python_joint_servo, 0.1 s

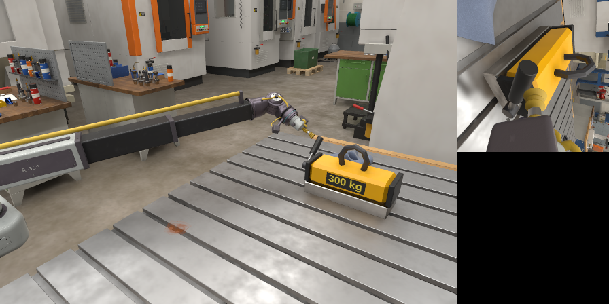R joints 30 95 265 265 -55 -68 -20, 921 -666 149, -2 -87 -50, -1 -50 87, 40. Torso joints 587. Camera -73 -1089 568, 71 58 -41, 62 -78 -3
arm.servo_j([0.519, 1.659, 0.265, 0.265, -0.958, -1.194, -0.341])
arm.gripper.move(0.040)
torso.move(0.587)

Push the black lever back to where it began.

arm.servo_j([0.499, 1.638, 0.268, 0.268, -0.972, -1.201, -0.310])
